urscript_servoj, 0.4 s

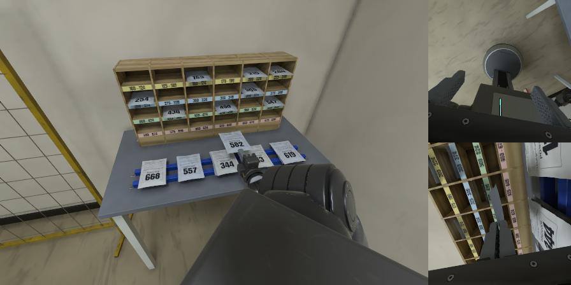R joints -33 7 34 129 16 -21 108, 311 -603 892, 73 -68 -3, -3 2 -100, 3. L joints 162 20 -100 114 -72 68 -170, 300 119 1289, 0 0 -100, 0 -100 0, 110. Torso joints 694. Base. Head -57 39. Camera 97 -72 1401, 43 -65 -63, -83 -55 0
servoj([-0.5801, 0.1211, 0.5857, 2.2562, 0.2767, -0.3718, 1.8883]) # right
rq_move(248) # right
servoj([2.8237, 0.3530, -1.7380, 1.9916, -1.2580, 1.1795, -2.9729]) # left
rq_move(0) # left
set_torso([0.694])
set_base([0.000, 0.000, 0.0000])
set_head([-0.9862, 0.6796])

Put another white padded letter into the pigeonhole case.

servoj([-0.2602, 0.0211, 0.4509, 2.2399, 0.3584, -0.5284, 1.5445]) # right
rq_move(255) # right
servoj([2.8235, 0.3540, -1.7372, 1.9926, -1.2576, 1.1795, -2.9718]) # left
set_base([0.000, 0.000, -0.0002])
